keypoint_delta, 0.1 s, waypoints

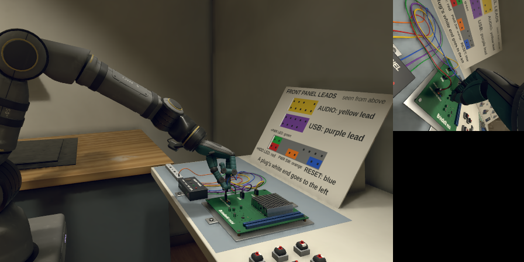R 67 267 675, 21 90 -37, 96 -12 24, 0, tips 12 33 105, 15 42 105, 6 37 53. Base. Camera 1108, 0 20 98, 100 2 0

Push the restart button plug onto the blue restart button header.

R504513497499499499499499499t501507498i500493498m500500501 B500500500
